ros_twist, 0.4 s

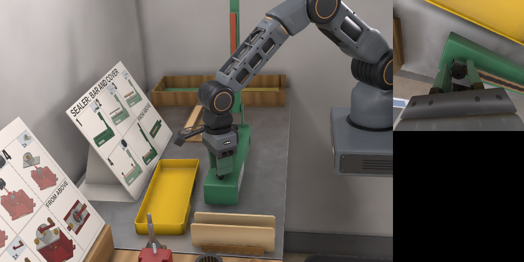R 470 314 949, -1 0 -100, 57 -82 0, 34. Base. Camera 271 1387 1559, 21 -88 -42, -98 -20 -8

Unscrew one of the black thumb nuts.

twist: {linear: {x: 0.000, y: 0.001, z: 0.000}, angular: {x: -0.02, y: -0.02, z: -1.99}}
gripper: {position: 0.034}
cmd_vel: {linear: {x: 0.000, y: 0.000}, angular: {z: 0.000}}
